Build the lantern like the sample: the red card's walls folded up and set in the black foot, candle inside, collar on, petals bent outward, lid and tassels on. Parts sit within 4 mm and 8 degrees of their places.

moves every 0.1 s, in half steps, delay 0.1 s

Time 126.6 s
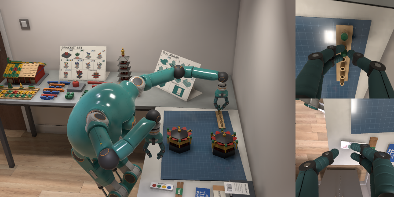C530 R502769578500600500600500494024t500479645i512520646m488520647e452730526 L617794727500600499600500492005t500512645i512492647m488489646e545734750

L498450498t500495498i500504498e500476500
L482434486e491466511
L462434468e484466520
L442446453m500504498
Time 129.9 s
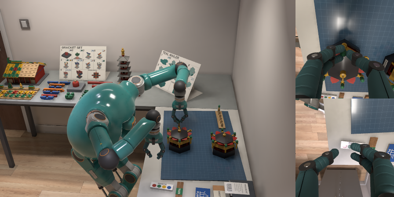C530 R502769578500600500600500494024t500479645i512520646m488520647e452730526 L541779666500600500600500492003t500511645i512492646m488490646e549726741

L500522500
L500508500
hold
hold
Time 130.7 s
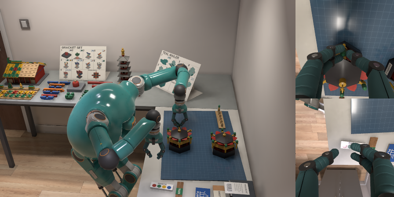C530 R502769578500600500600500494024t500479645i512520646m488520647e452730526 L541783666500600500600500492003t500511645i512491646m488490646e549727741

Lt500507500i500492500m500494500
hold
Lt500502500
hold
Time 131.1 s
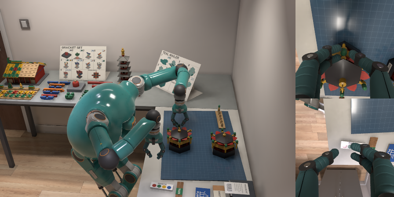C530 R502769578500600500600500494024t500479645i512520646m488520647e452730526 L541783666500600500600500492017t500518645i512484646m488484646e549727741

hold
L500498500
L498492500
L500472502
L507456509
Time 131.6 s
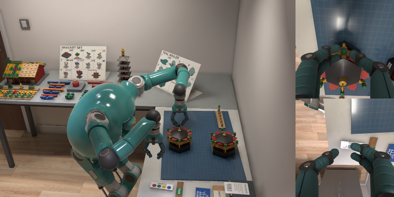C530 R502769578500600500600500494024t500479645i512520646m488520647e452730526 L540781666500600500600500492017t500518645i512483646m488483646e549726741

L534462532e480476533
L563480557e468482554
L577494569e463488561
L577500571
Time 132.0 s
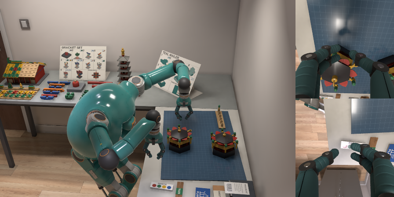C530 R502769578500600500600500494024t500479645i512520646m488520647e452731525 L552775676499600499600501492017t500518645i512483646m488483646e543722751

L577504571
L577504571
L577506571
L577508571502500498500
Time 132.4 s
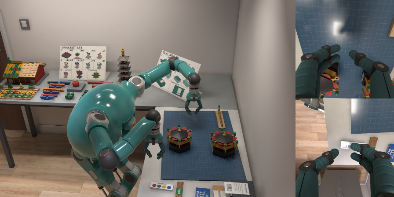C530 R502769578500600500600500494024t500479645i512520646m488520647e452731525 L568776691499600499600501492017t500518645i512483646m488483646e537722760

L577510571
L577508569
L577510569
L577512571
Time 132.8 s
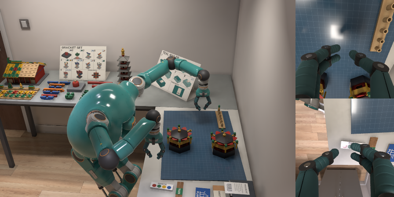C530 R502769578500600500600500494024t500479645i512520646m488520647e452731525 L585778706500600500600500492017t500518645i512483646m488483646e535723762

L577512571e505506495
L577514569e512502486
L577514569e518510482
L575516569e523518477
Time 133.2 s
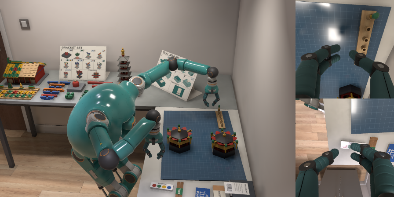C530 R502769578500600500600500494024t500479645i512520646m488520647e452731525 L602781721499600499600500492017t500518645i512483646m488483646e537724760

L575520567
L570522564
L552528546
L529532527
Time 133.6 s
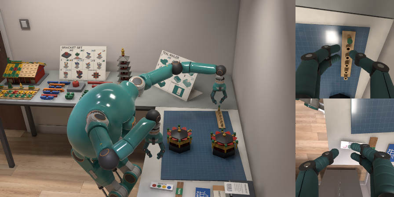C530 R502769578500600500600500494024t500479645i512520646m488520647e452731525 L616786734499600499600501492017t500518645i512483646m488483646e543729753

L513522510
L504508503
hold
hold
L500510500t500496500i500504500m500504500
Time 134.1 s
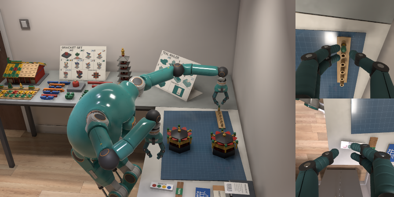C530 R502769578500600500600500494024t500479645i512520646m488520647e452731525 L618789735500600500600500492017t500518645i512483646m488483646e544731752

L500522500
L500524500i500504500m500504500
L500520500t500496500i500504500m500505500
L500512500t500496500i500504500
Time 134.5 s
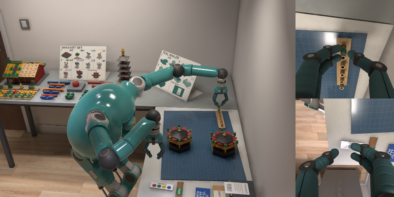C530 R502769578500600500600500494024t500479645i512520646m488520647e452731525 L618793735500600500600500492010t500514645i512487646m488487646e544733752

Li500504500m500505500
Lt500501500i500505500m500505500
Lt500498499i500501499m500502499
Lt500494497i500503498m500503498
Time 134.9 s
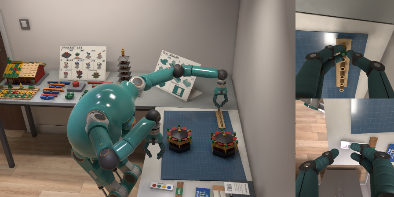C530 R502769578500600500600500494024t500479645i512520646m488520647e452731525 L618794735500600500600500492005t500513646i512490647m488491647e544733752

L500496500t500492497
L500474500i500503499
L498450496i500504499m500503499
L483436480m500504499
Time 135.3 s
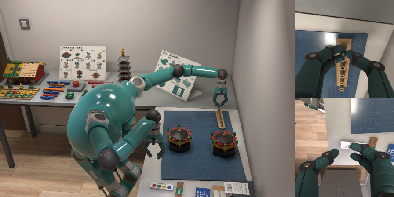C530 R502769578500600500600500494024t500479645i512520646m488520647e452731525 L618790735500600500600500492003t500510644i512489646m488491646e544731752

L467436458
L452448435e482470520
L444464422e486474516
L439474417e489482511
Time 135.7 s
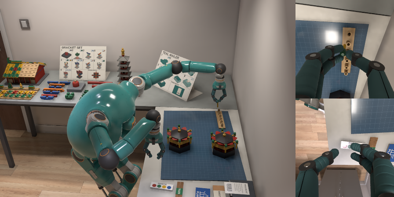C530 R502769578500600500600500494024t500479645i512520646m488520647e452730525 L610778725501600500600499492003t500510644i512490646m488491647e541725756

L437476415e493490507
L437476415e500490498
L437478415e505492491
L437480415e508494487
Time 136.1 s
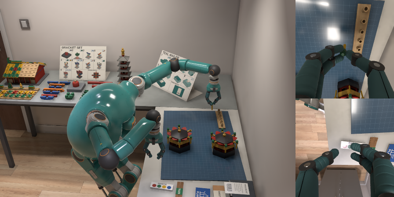C530 R502769578500600500600500494024t500479645i512520646m488520647e452731526 L596773707501600500600499492003t500510644i512490646m488491647e540723756

L437482415e512492480
L437484413
L437484413
L437482413
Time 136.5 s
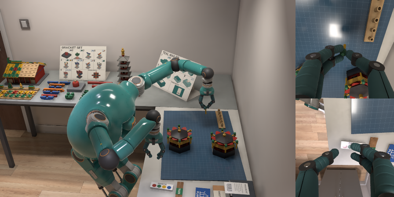C530 R502769578500600500600500494024t500479645i512520646m488520647e452731526 L583769689501600500600499492003t500510644i512490646m488491647e543722751

L435486415
L437486415
L437488415e525496444
L437492413e524492437
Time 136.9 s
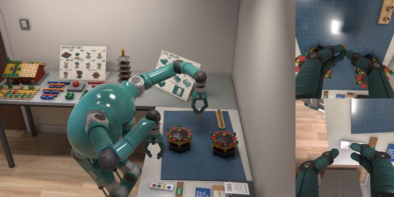C530 R502769578500600500600500494024t500479645i512520646m488520647e452731526 L569766671501600500600499492003t500510644i512490646m488491647e549722740

L440500419
L456514441
L476522467
L488520487498500502500
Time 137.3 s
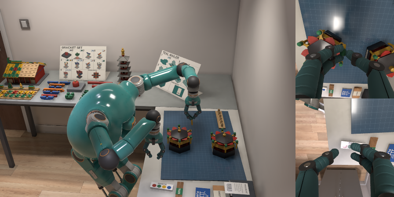C530 R502769578500600500600500494024t500479645i512520646m488520647e452731525 L558767656501600501600500492003t500510644i512490646m488491647e552722730

hold
hold
L502500500
L502502500
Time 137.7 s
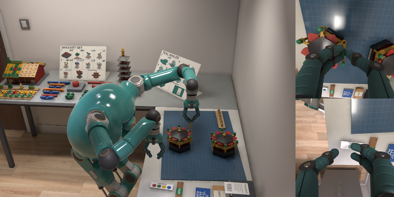C530 R502769578500600500600500494024t500479645i512520646m488520647e452731525 L557769655500600500600500492003t500510644i512490646m488491647e553723730

L500514500
L498524498
L500528500
L500528500
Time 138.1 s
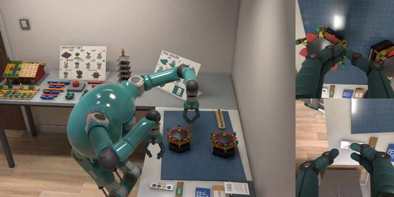C530 R502769578500600500600500494024t500479645i512520646m488520647e452731525 L557772655500600500600500492003t500510644i512490646m488491647e553725730

L500532500
L500538500
L502542500
L502538500
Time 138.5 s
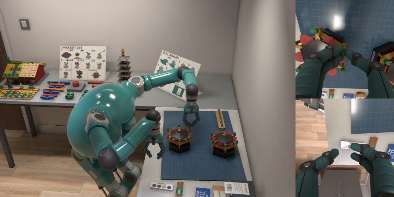C530 R502769578500600500600500494024t500479645i512520646m488520647e452731525 L557779655499600500600500492003t500510644i512490646m488491647e553728730

L500524500
L500508500
hold
hold
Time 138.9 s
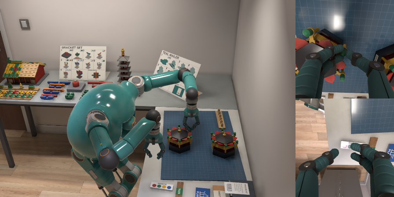C530 R502769578500600500600500494024t500479645i512520646m488520647e452731525 L557784655500600500600500492003t500510644i512490646m488491647e553730730

Lt500496499
Lt500501500i500500499m500499499
Lt500506501i500495500m500494500
Lt500507501i500494500m500493500
Lt500506501i500494501m500493501
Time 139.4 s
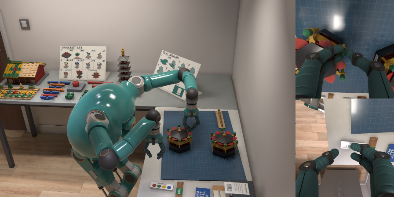C530 R502769578500600500600500494024t500479645i512520646m488520647e452731525 L557784655500600500600500492008t500513645i512488646m488488646e553730730

Lt500503500m500496500
Li500499500m500499500
hold
L500498500
L498496500
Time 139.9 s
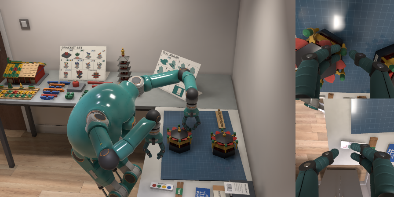C530 R502769578500600500600500494024t500479645i512520646m488520647e452731525 L557783655500600500600500492017t500518645i512484647m488483647e553730730

L498484500e498486502
L498464500e498476498
L494452515
L481450541
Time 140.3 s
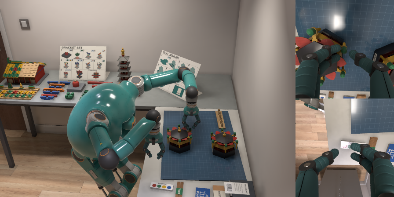C530 R502769578500600500600500494024t500479645i512520646m488520647e452731525 L556778655500600500600500492017t500518645i512484646m488483646e553726731

L470456564
L463466579
L462474583
L462476583
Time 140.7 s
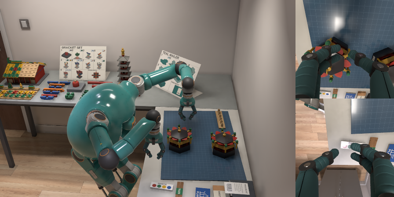C530 R502769578500600500600500494024t500479645i512520646m488520647e452731526 L550770670500600499600500492017t500518645i512484646m488484646e546721747

L467480575
L475486558
L484492534
L494498513
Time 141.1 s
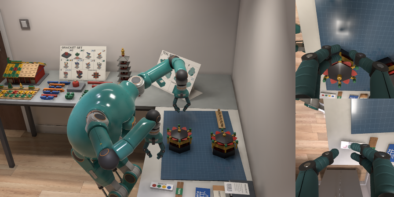C530 R502769578500600500600500494024t500479645i512520646m488520647e452731525 L544766684500600500600500492017t500518645i512484646m488484646e537717759

L498500502
hold
hold
hold
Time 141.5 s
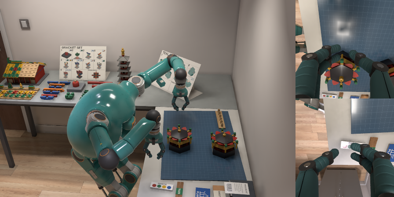C530 R502769578500600500600500494024t500479645i512520646m488520647e452731525 L543766685500600500600500492017t500518645i512484646m488484646e536717759

hold
hold
hold
hold
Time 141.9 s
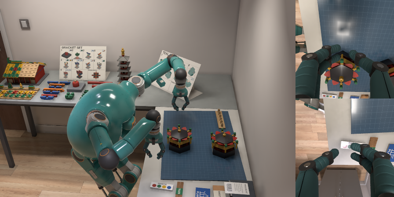C530 R502769578500600500600500494024t500479645i512520646m488520647e452731525 L543766685500600500600500492017t500518645i512484646m488484646e536717759

hold
hold
hold
hold
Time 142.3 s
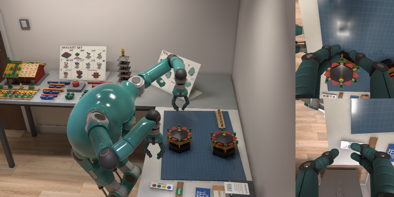C530 R502769578500600500600500494024t500479645i512520646m488520647e452731525 L543766685500600500600500492017t500518645i512484646m488484646e536717759

done
